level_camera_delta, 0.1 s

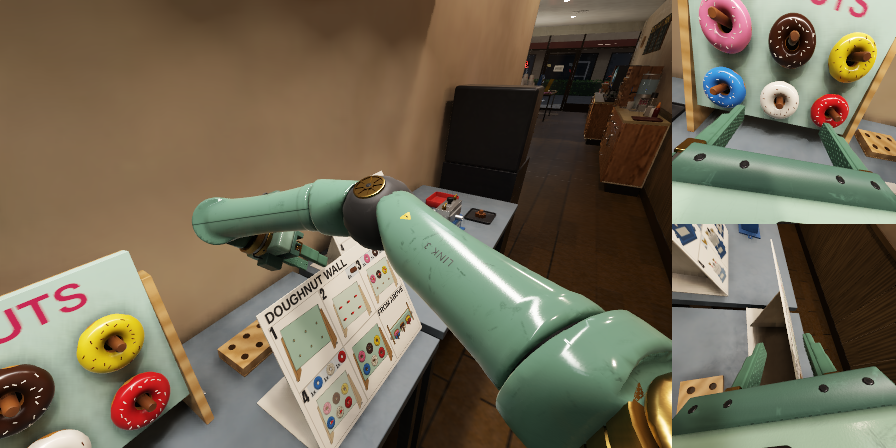R -51 361 559, 70 63 35, 70 -49 -52, 52. L -305 465 192, -78 25 57, 59 0 81, 104. Base. Head -43 26. Camera 642, 0 44 90, 100 0 0

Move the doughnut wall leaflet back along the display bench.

R515508501499501500501 L501500500500500500500 B500500500 E501500
